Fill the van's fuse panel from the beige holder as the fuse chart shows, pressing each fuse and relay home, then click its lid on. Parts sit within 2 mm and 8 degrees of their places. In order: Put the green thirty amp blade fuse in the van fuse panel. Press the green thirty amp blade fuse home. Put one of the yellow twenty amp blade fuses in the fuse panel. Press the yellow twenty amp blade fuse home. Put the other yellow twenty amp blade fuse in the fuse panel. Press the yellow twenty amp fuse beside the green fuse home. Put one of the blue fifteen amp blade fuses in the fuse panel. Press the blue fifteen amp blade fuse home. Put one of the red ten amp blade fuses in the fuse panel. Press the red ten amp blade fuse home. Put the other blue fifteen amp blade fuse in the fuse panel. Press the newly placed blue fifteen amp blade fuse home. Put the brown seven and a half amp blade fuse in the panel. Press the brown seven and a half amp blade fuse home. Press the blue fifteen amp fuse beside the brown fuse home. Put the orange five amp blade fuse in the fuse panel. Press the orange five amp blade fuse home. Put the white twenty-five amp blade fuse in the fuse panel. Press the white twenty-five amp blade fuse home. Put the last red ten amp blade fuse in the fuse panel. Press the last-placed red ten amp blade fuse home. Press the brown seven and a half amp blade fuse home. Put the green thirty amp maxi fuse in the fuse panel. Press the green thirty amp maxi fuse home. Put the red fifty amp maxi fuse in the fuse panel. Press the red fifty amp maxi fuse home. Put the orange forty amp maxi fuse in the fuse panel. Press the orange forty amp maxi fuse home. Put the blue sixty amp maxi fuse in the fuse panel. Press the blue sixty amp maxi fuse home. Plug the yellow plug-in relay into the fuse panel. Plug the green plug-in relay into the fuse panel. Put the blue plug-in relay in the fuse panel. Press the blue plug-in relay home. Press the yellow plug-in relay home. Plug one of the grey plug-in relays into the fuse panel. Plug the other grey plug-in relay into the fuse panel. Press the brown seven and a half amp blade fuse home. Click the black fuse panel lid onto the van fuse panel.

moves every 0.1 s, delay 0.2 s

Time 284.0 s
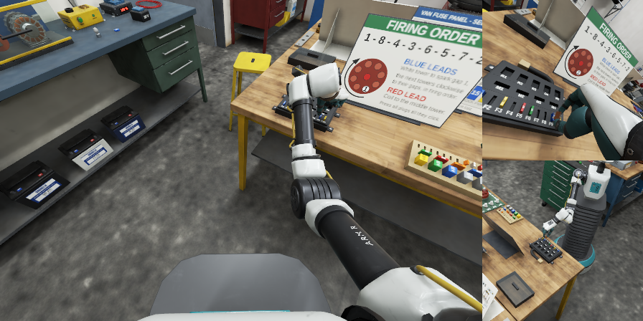C554 R573613391511599508571486569006t516531624i516561625m507545563r490543556l478541551e539601298

R494499506487494491500
R495499505488495491500
R495501505488495491500
R495503505488494491500
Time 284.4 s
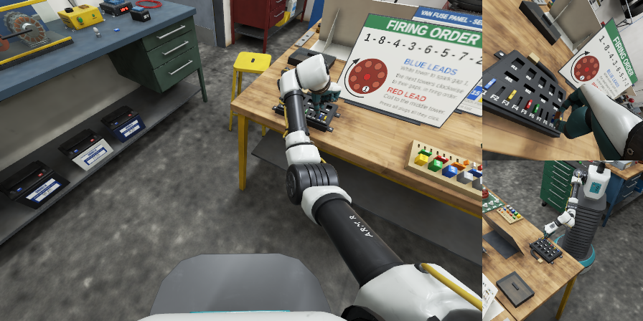C554 R571613393524597492563491577006t516531624i516561625m507545563r490543556l478541551e536593303

R496503503490495493500
R497504501492496494500
R498502500494497495500
R498502500495497496500
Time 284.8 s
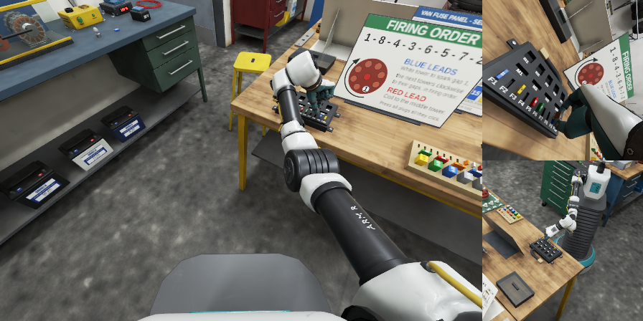C554 R570614395537590478556498583006t516531624i516561625m507545563r490543556l478541551e534584307

hold
hold
hold
R499501498501500501500
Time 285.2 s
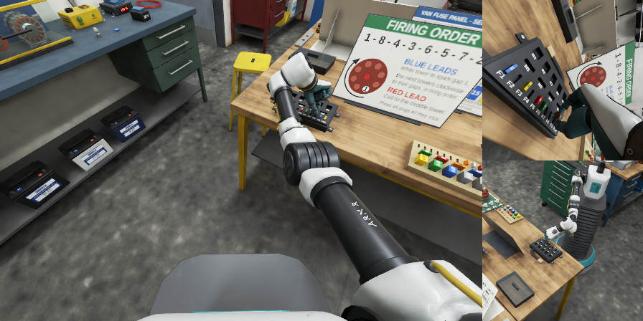C554 R570615395542587474553500585006t516531624i516561625m507545563r490543556l478541551e534582308

R499504498501500502500
R500505498501501502500
R500504499501501502500
R500503499501500502500
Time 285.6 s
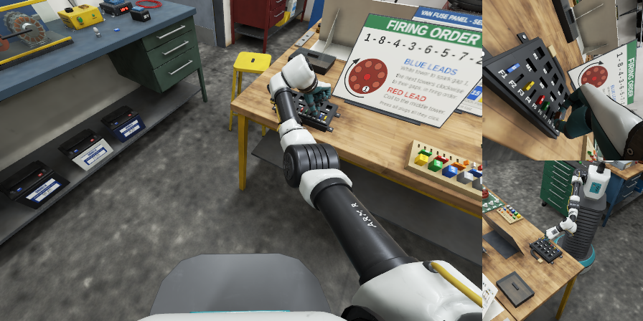C554 R570617395540588474553500585006t516531624i516561625m507545563r490543556l478541551e534583308

R499502498
R499500498501500501500
hold
hold
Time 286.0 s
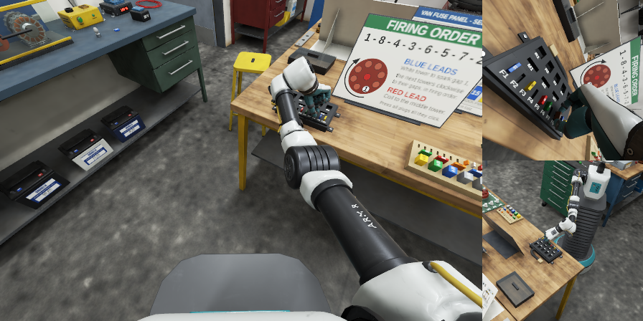C554 R570619395538589475554501584006t516531624i516561625m507545563r490543556l478541551e534584307

hold
R500499499
R500500499
hold
R499500499
hold
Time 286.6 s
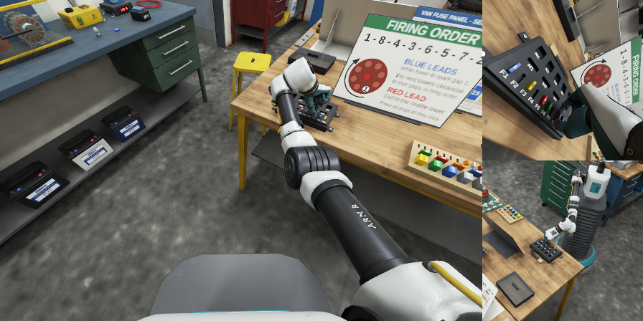C554 R570619395538589475554501584006t516531624i516561625m507545563r490543556l478541551e534585307

hold
Rt501508498i501493498
Rt500503499i500498499
Rt500499500i500501500
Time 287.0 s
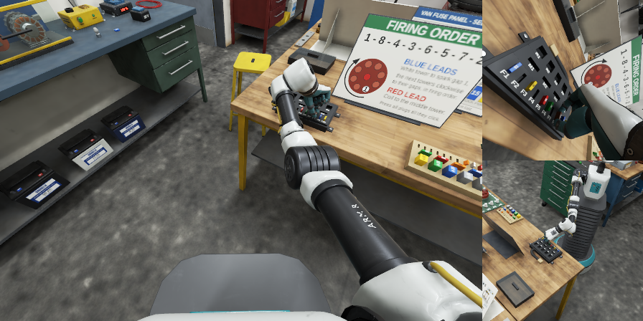C554 R570620396538589475554500584006t516531624i516561625m507545563r490543556l478541551e534584307

Rt500497500i500503500
Rt501495500i500504500
Ri500504500
hold
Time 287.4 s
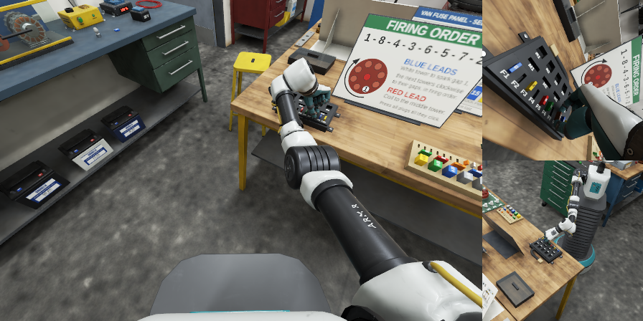C554 R570620396538589475554501584009t515530624i516562625m507545563r490543556l478541551e534584307

Ri500503500
R499498498t501498500
R499496498
R499494498
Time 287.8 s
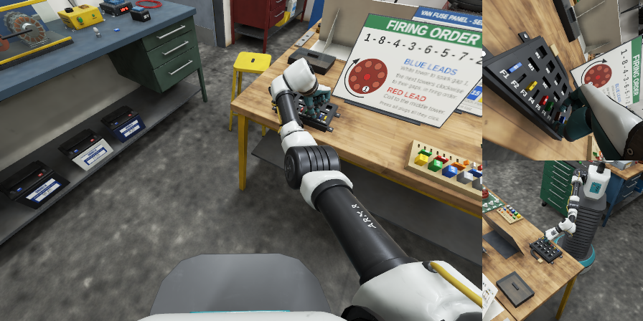C554 R570620396538589475554500584013t515527624i516565625m507545563r490543556l478541551e534584307

R499491499m500500502r500499501l500499501
R499490499t499501500m500499506r500499502l501497503
R499490498502500502500m500498507r500498506l501498505
R500492498504500505500m500499507r500499504
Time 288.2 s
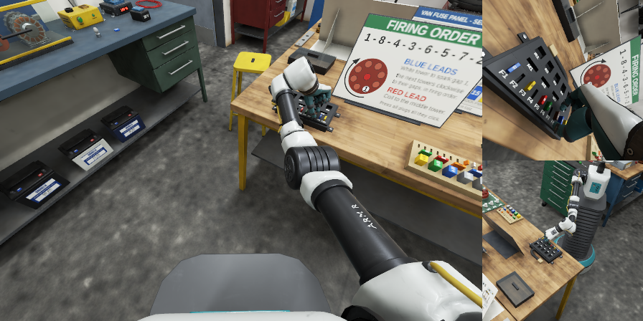C554 R570618395538589475554500584016t516525624i516567625m507545564r490542556l478541551e534584307

R501494497505500508500i499500500m500500502r500497504
R501495497506500509500m500500502r500498503l500501503
R500494498506500509500m499500502r500499503l500500503
R500494498506500509500l500500503
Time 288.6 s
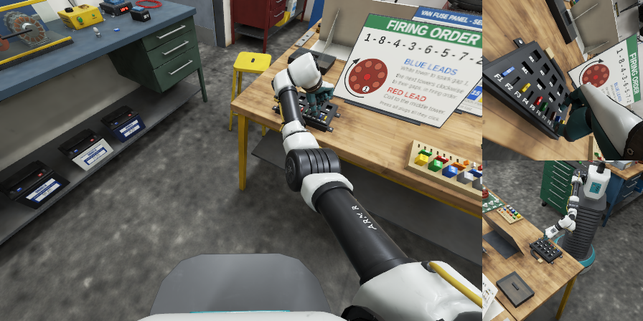C554 R570616395530593480554500584014t515526624i515567625m507543571r490540562l479539556e536588306

R500493498506500509500m500500502r500501501
R501494497506500510500m500501502r500501501
R500494497506500510500r500501501
R501494497506500509500r500500501
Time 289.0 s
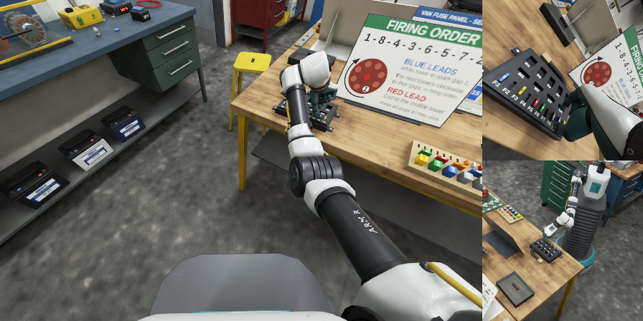C554 R570614395518598488554500584014t515526624i515568625m506543573r490540565l478539559e539591304

R500495498506500508500
R500495498505500508500
R500495498504500506500
R500496498503500505500
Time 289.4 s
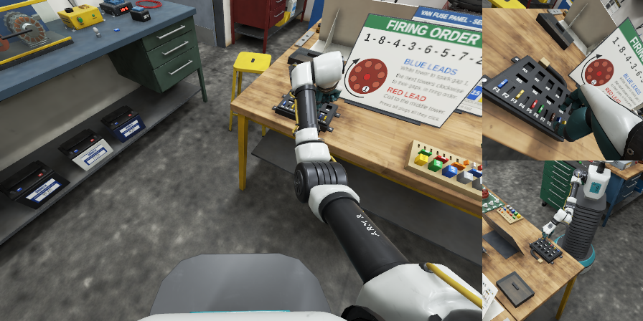C554 R570613395506600497554500584014t515526624i515568625m506544574r490540566l478539559e542594302

hold
hold
hold
R498502500498500495500
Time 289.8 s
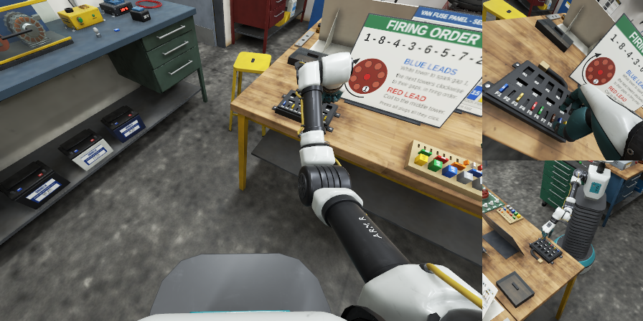C554 R570612395500600500554500584014t515526624i515568625m506544574r490540566l478539559e544595302

R497507501496500492500
R496510501496500493500
R499509500
R500508499
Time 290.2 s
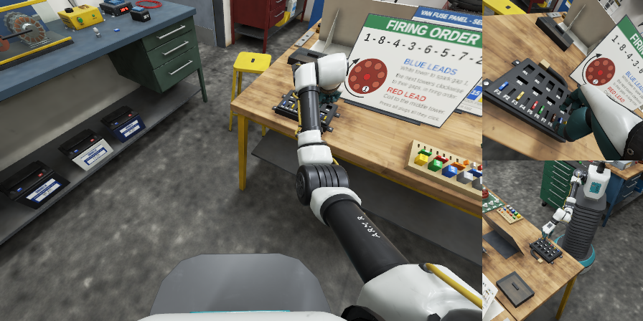C554 R569614395505600497554500584014t515526624i515568625m506544574r490540566l478539559e542595302

R500506498
R499505498
R499503499
R499502499
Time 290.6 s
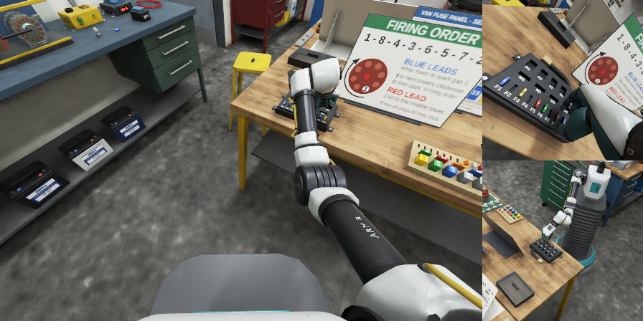C554 R570618395508600495554500584014t515526624i515568625m506544574r490540566l478539559e541595302

hold
R499499499
hold
hold
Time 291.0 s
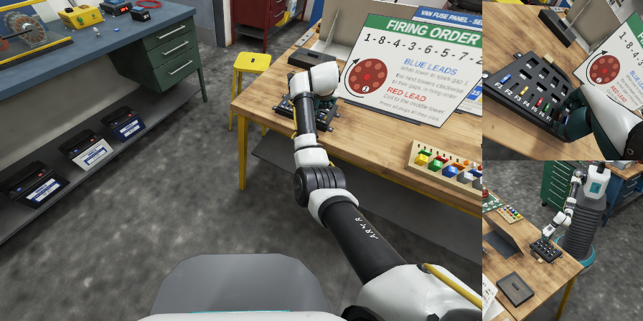C554 R570620395508600495554500584014t515526624i515568625m506544574r490540566l478539559e541596301

Rt500499500i500497500
hold
Ri500496500
Ri501496500
Ri501496500
Ri500496500
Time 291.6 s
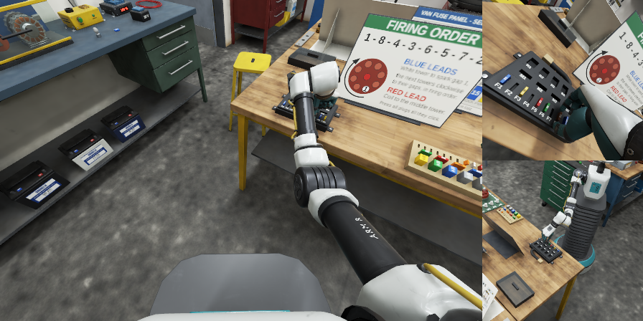C554 R570620395508600495554500584014t515525624i515565625m506544574r490540566l478539559e541596301

Ri499500500
Rt500505499i500496499m500500499
Rt500509498i501492497m500500497r500500498l500500498
Rt500510498i501491497r500500497l501500497
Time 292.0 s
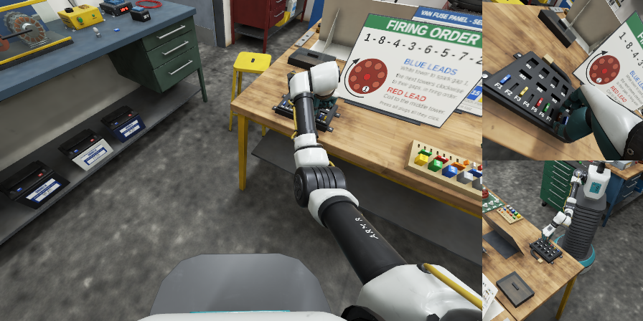C554 R570620395508600495554500584012t515525624i515562625m506544574r490540566l478539559e541596301

Rt501508498i502491497m500500497
Rt501509498i502491497m500500497r500500497l501501498
Rt501510498i502490497m500500497r500500497l501500498
Ri501490497m500500497l500500498
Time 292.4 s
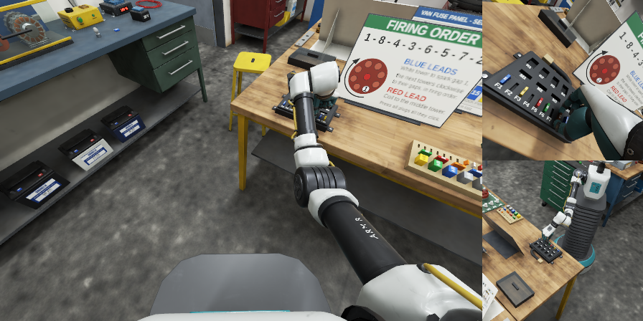C554 R570620395508600495554500584007t515530623i516560624m506544570r491540562l479539556e541596301

Rm500500497r500500497l500500498
Ri501489497m500500497l500500498
hold
Rt501510497i502488496m500500497r499501498l500501498
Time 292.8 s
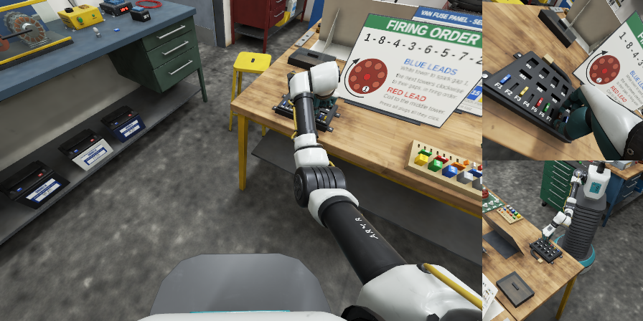C554 R570620395508600495554500584007t515530624i516560625m506544567r491540559l479540554e541596301

hold
Rt501511497m500501498
Rr500501499l500501499
hold
Rm500500499r500502499
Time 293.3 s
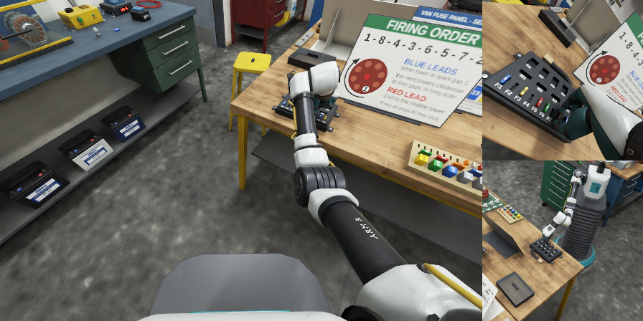C554 R570620395508600495554500584007t515530624i516560625m506545563r490541557l478541551e541596301

hold
hold
Rt501513496i502486495
Rr500501500
hold
Rt502513496
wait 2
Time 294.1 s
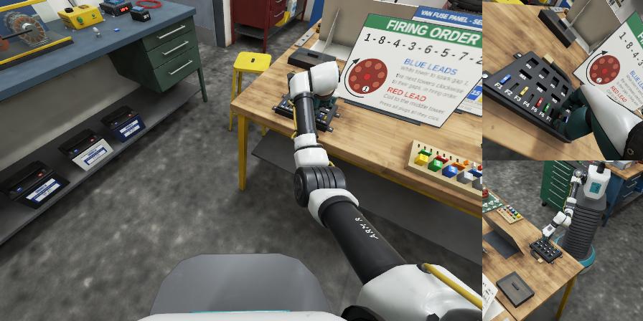C554 R570620395508600495554500584007t515531623i516560625m507545562r490543556l478542551e541596301

Rt500507498i501492497
Rt499500500i500499500
Rt500498500i500502500
Rt500497500i500503500
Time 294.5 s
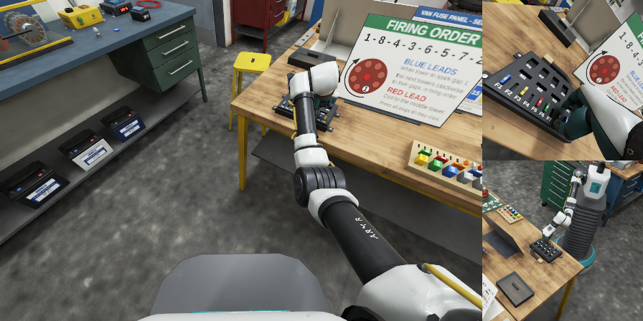C554 R570620395508600495554500584007t515530623i516560625m507545562r490543556l478542551e541596301

hold
Rt500499500
Rt500501500
R499499499
hold
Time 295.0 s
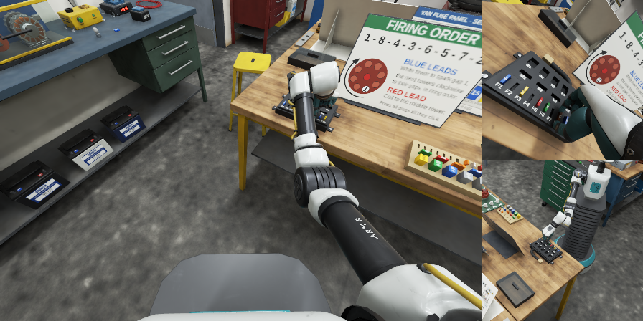C554 R570620395508600495554500584011t515528624i516563625m506545562r490543556l478542551e541596301

hold
Ri499501500
R500498499t500503501i500498501m500498512r500497510l501498509
hold
Rt500504501i500497501
R499499499t500502499i500498499
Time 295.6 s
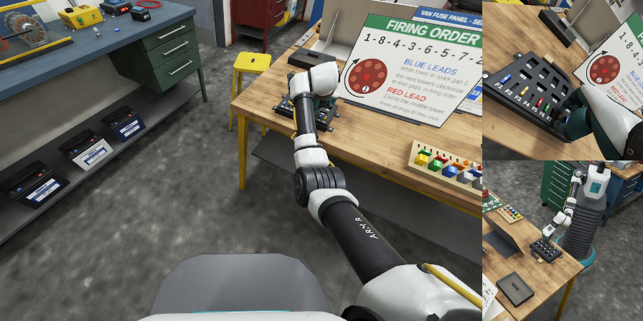C554 R570620395508600495554500584008t515529624i515562625m507543569r490541561l479540556e541596301

Rt500507497i501493497m500501499r500500499l500500499
Rt501512496i502488496m500500497r500500497l500500497
Ri502488496
Rt501512497m500500497r500500497l501500497
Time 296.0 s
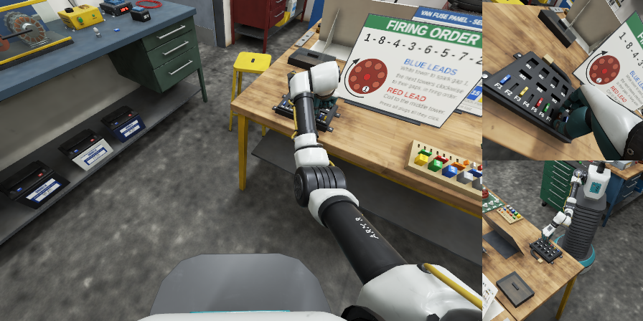C554 R570620395508600495554500584007t515530624i515561625m507543574r490540566l479539560e541596302

Rm500500497r500500497
Rm500500497l501500498
Rm500500497r500500497l500500498
hold
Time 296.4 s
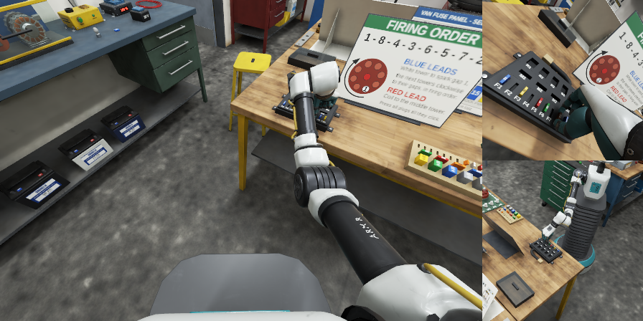C554 R570620395508600495554500584006t515531624i516560625m507544569r490540561l479539555e541596301

R499497499m500500497r500501497l500500498
R499496499
R499493499m500500497l500501498
R499491499m500500497r499501498
R499489500
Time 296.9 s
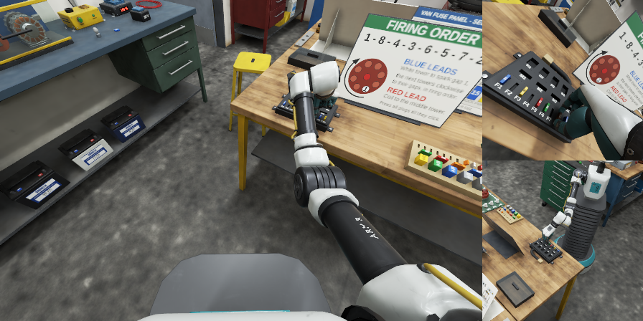C554 R570619395508600495554500584006t515531624i516560625m507544566r491541558l479540553e541596302

R498489500m500501499r499501499l500501499
R496487501
R493485502
R486485507501500501500r500502499
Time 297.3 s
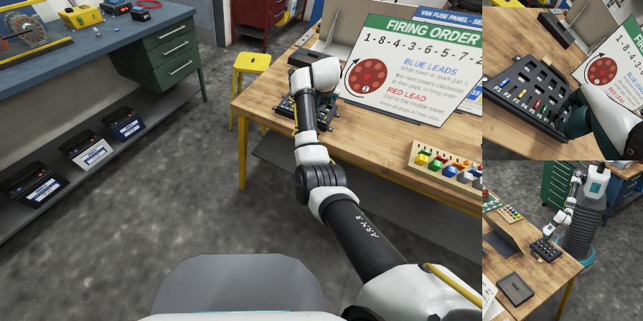C554 R569616396508600495554500584006t515531624i516560625m507544563r490542556l478541551e541594303

R478489512502500502500
R472495515503500502500
R470497517504500502500
R471499516504500502500
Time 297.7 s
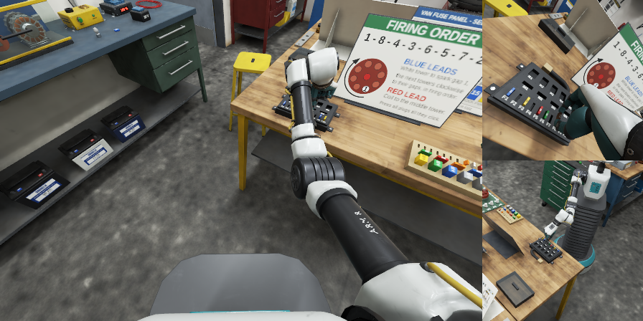C554 R564612399506600496554500584006t515531624i516560625m507545563r490543556l478541551e538590305

R474498514503500502500
R480499511503500502500
R485498508
R491498504
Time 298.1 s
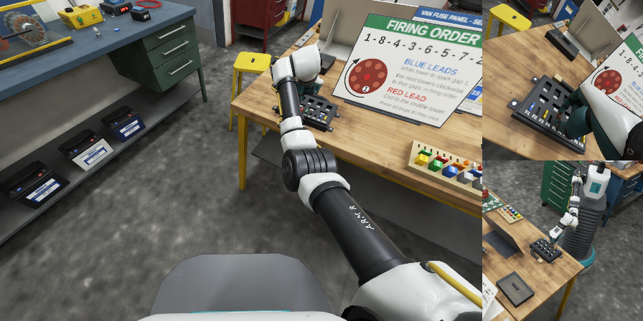C554 R552612406503600501554497584006t515531624i516560625m507545563r490543556l478541551e532584307

R495497501
hold
hold
hold
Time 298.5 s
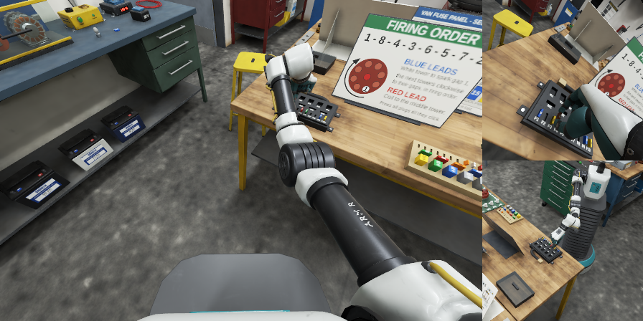C554 R549612408502600503554497584006t515531624i516560625m507545563r490543556l478541551e531582308

R494502501t502517495i503483494
R490505504501500500500t502518494i503482493
R490508504t502519494i503481493
R494509502
R497509500
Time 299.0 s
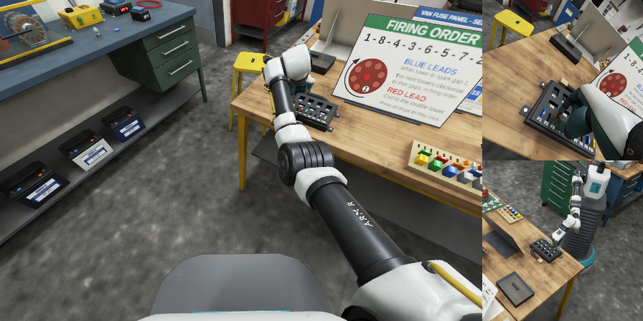C554 R547613409502600503554496584006t515532624i516560625m507545563r490543556l478541551e530581308

R499506499
hold
hold
hold
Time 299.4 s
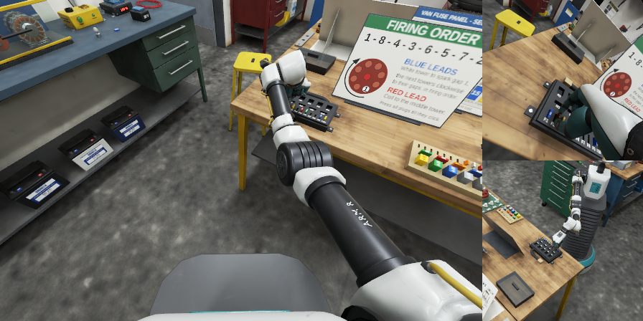C554 R546617410502600503554496584005t515532624i516560625m507545563r490543556l478541551e530582308

R499499498
Rt503522492i504478491
R499500499t504528489i506472487
R498500499t504529488i506471486
R499501499
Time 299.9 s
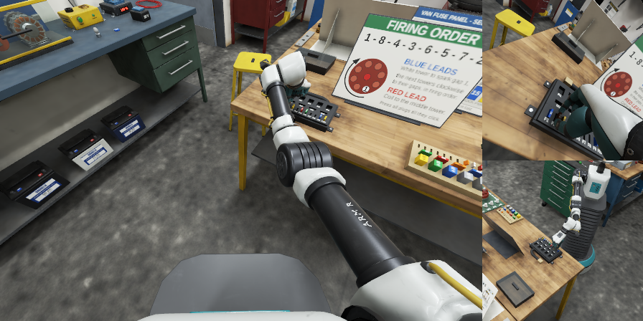C554 R546618410502600503554496584005t515532624i516560625m507545563r490543556l478541551e530582308

R499501499t503530487
R500501499
hold
hold
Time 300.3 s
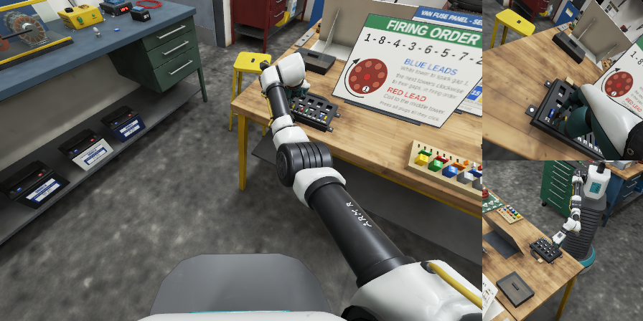C554 R546618410502600503554496584005t516533624i516560625m507545563r490543556l478541551e530582308

hold
R499497499
R499494499
hold
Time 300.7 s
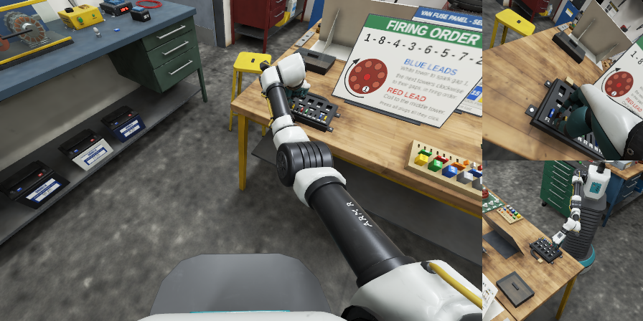C554 R546619410502600503554496584005t516533624i516560625m507545563r490543556l478541551e530582308

R500496499t503529488
R499498499
R499500499
R499501499i506471486
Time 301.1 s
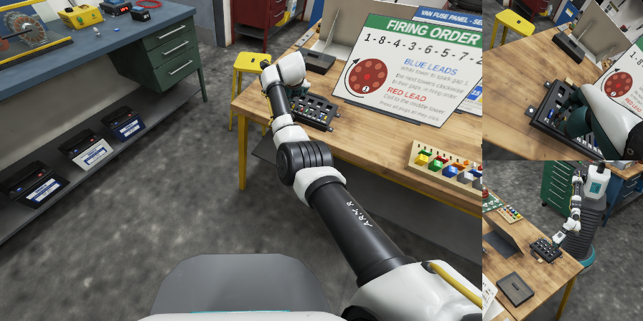C554 R546618410502600503554496584005t516533624i516560625m507545563r490543556l478541551e530581308

R500502499
hold
hold
hold
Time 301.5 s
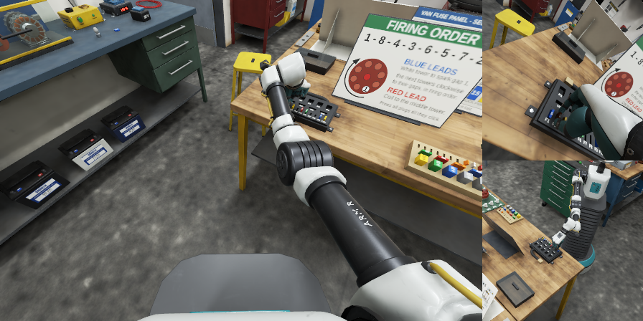C554 R546618411502600503554496584005t516533624i516560625m507545563r490543556l478541551e530581308

R499497499
R499494499
R498493498
R498495496
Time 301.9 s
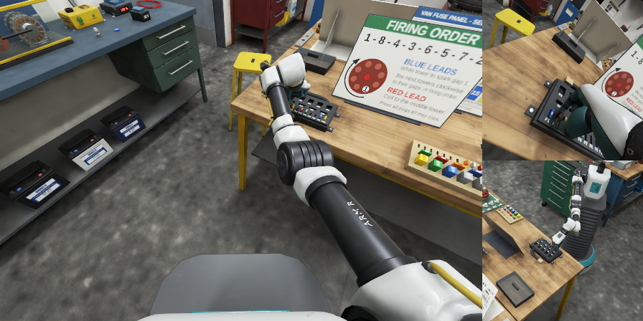C554 R546618410502600503554496584005t516532624i516560625m507545563r490543556l478541551e530581308

R497499496
R498500498
R499502499
R500502499
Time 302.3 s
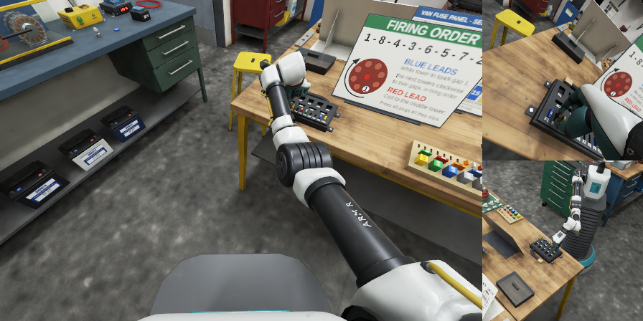C554 R546618410502600503554496584005t516533624i516560625m507545563r490543556l478541551e529582308

hold
hold
hold
R499501498t504536482i508464480
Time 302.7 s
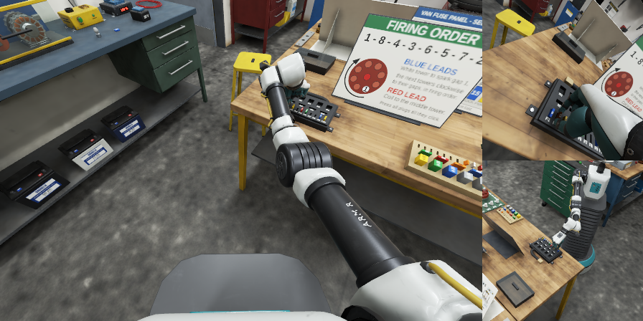C554 R546618410502600504554496584005t516533624i516560625m507545563r490543556l478541551e530582308

R499502498t504538481i508462478
R499503498
R499503498t505538481
R499503498
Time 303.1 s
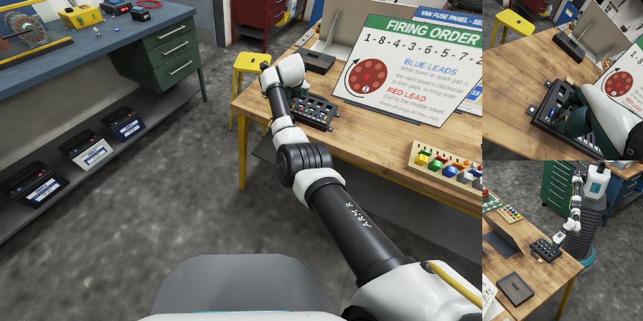C554 R546619410502600504554496584004t515533624i516560625m507545563r490543556l478541551e530582308

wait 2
R499504498
R499505498
R499506498
R499507498
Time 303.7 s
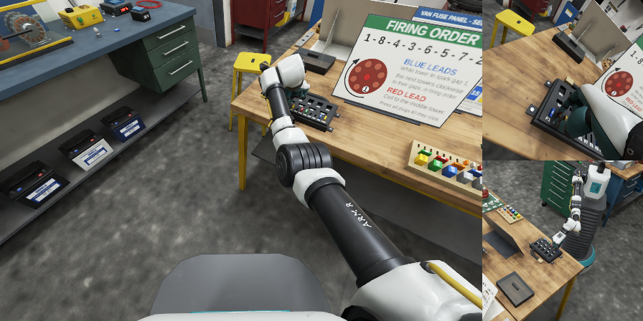C554 R546619410502600504554495584004t515533624i516560625m507545563r490543556l478541551e530582308

hold
hold
R500507497
R500508497
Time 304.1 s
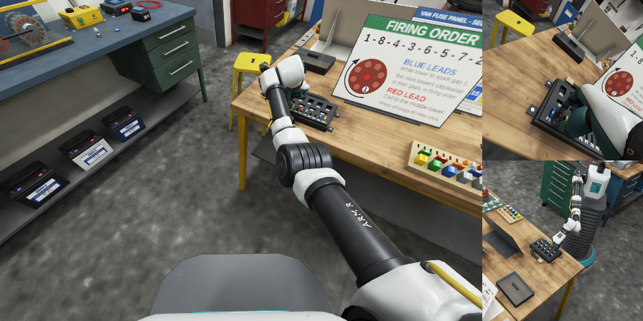C554 R546619411502600504554495584004t515533624i516560625m507545563r490543556l478541551e530582308

R500509497
R500510497
hold
hold
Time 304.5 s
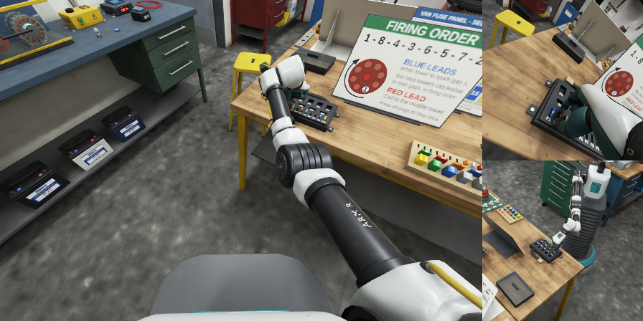C554 R546619411502600505554495584004t515533624i516560625m507545563r490543556l478541551e530583308

hold
R498509497
R498510496
R498511496
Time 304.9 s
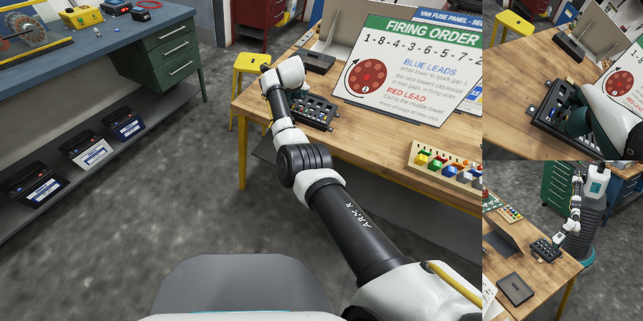C554 R546620411502600505554495584004t515533624i516560625m507545563r490543556l478541551e530583308

R498512496
hold
hold
R498513496
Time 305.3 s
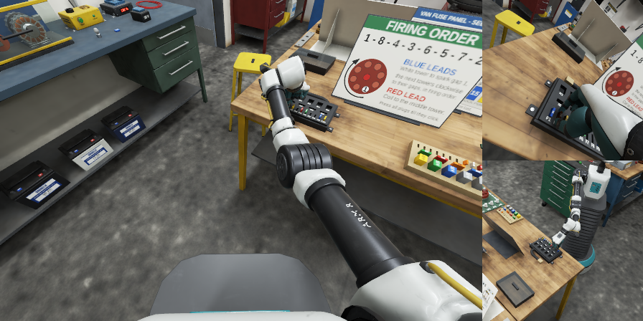C554 R546620411502600505554495584004t515534624i516560625m507545563r490543556l478541551e530583308

hold
R498514496
R498514496498500500500
hold
